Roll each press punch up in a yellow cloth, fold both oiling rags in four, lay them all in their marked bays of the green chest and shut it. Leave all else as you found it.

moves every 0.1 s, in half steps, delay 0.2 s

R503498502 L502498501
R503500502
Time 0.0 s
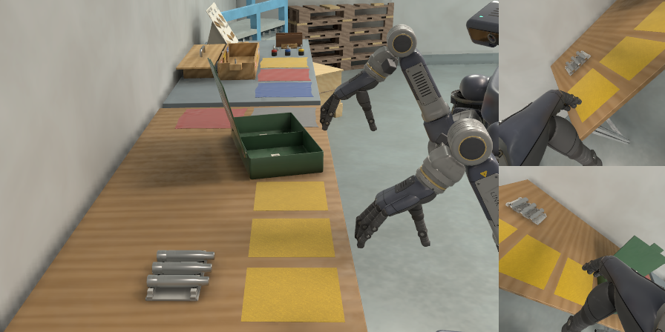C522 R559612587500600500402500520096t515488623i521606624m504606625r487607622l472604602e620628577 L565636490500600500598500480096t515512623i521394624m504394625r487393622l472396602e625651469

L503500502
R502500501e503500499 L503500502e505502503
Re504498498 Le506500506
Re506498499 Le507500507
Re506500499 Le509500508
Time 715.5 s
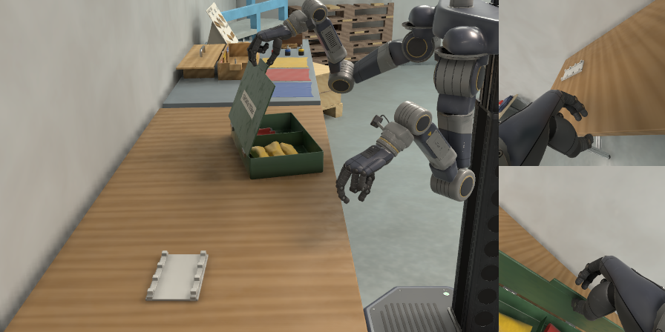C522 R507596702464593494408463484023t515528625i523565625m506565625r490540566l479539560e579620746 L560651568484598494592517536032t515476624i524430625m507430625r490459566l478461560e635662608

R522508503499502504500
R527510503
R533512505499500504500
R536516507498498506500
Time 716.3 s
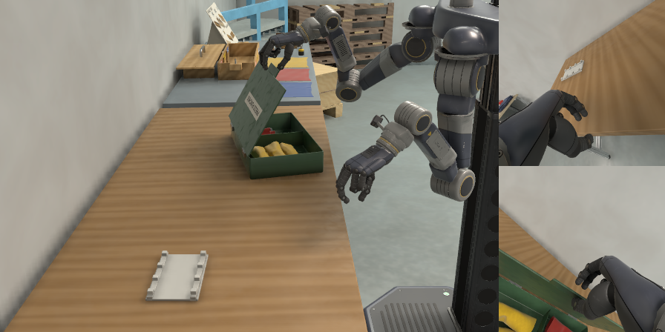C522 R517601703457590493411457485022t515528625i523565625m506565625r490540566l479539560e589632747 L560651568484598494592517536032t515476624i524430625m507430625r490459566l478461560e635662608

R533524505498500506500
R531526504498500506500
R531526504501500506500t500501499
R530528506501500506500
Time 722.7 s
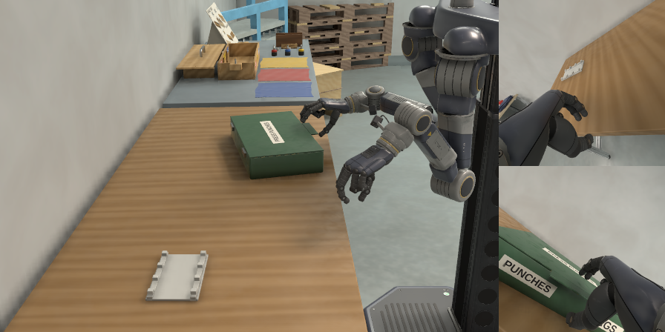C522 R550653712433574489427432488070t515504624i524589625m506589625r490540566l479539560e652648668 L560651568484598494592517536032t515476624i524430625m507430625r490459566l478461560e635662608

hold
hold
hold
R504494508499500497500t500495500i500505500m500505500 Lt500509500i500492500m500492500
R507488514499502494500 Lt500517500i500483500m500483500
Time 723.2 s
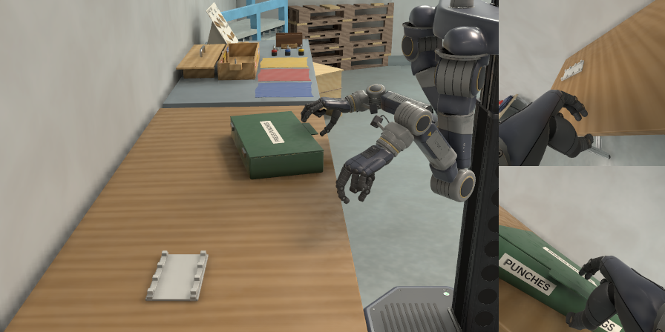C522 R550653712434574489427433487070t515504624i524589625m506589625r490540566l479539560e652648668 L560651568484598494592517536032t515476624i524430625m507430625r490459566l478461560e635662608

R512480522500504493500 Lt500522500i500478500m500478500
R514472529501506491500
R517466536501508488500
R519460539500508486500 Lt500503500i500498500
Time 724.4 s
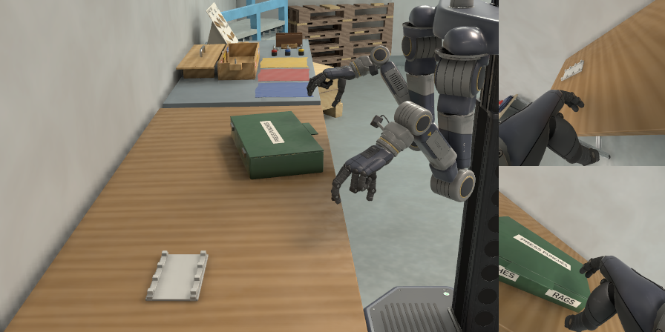C522 R561633734456590499410456499080t515499624i524594625m507594625r490540566l479539560e637662714 L560651568484598494592517536080t515501624i524406625m507406625r490459566l478461560e635662608

R514474526499506490500e488480583
R513480521500504493500e493480565
R509484516501502496500
R505488511499502497500
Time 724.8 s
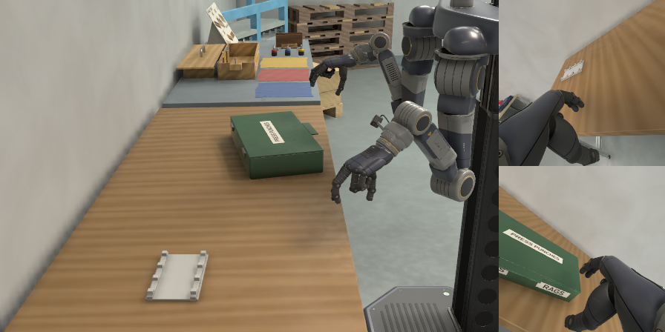C522 R564627741464593502407464504080t515499624i524594625m507594625r490540566l479539560e634659733 L560651568484598494592517536080t515501624i524406625m507406625r490459566l478461560e635662608

R504494505499502497500
hold
R503498499
hold
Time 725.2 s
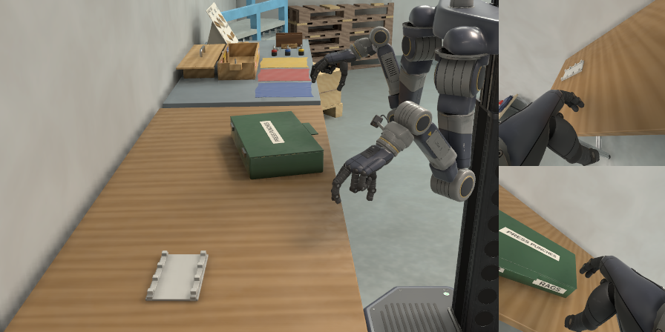C522 R565625743466594502406466506080t515499624i524594625m507594625r490540566l479539560e633657737 L560651568484598494592517536080t515501624i524406625m507406625r490459566l478461560e635662608

hold
hold
hold
hold
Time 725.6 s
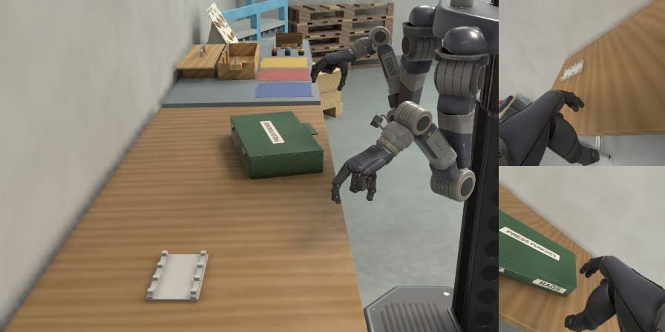C522 R565625743466594502406466506080t515499624i524594625m507594625r490540566l479539560e633657737 L560651568484598494592517536080t515501624i524406625m507406625r490459566l478461560e635662608

hold
hold
hold
hold
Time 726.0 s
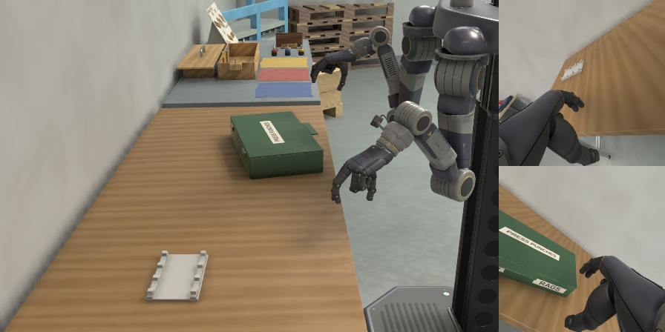C522 R565625743466594502406466506080t515499624i524594625m507594625r490540566l479539560e633657737 L560651568484598494592517536080t515501624i524406625m507406625r490459566l478461560e635662608

done
